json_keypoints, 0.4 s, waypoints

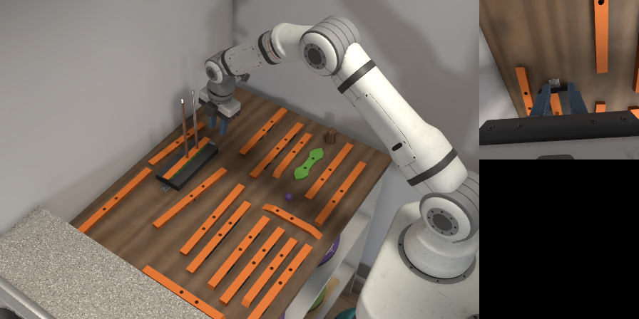R 708 -171 70, 10 -2 -99, -97 20 -10, 28. Base. Camera 106 820 1168, 32 -60 -73, -88 -48 0
{"arm": {"points": [696.3, -167.6, 189.4, 731.4, -175.4, 72.4, 684.9, -165.7, 67.6]}, "base": [0.0, 0.0, 0.000]}

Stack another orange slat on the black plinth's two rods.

{"arm": {"points": [772.7, -175.1, 180.0, 808.1, -183.0, 63.1, 761.6, -173.4, 58.1]}}
